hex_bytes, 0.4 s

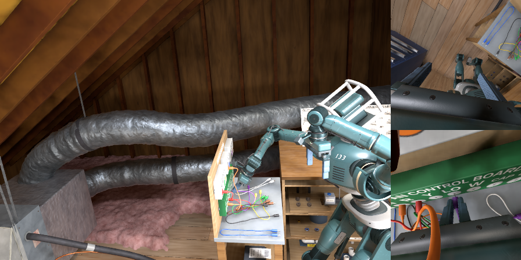R 121 950 1662, -56 82 11, 21 0 98, 12. L 400 590 1133, 0 100 0, -14 0 99, 110. Base. Camera 1038, -4 32 95, 99 11 0

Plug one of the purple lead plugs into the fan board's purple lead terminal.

8657FF84A800800800FF28008008008008008000007FC8017FF
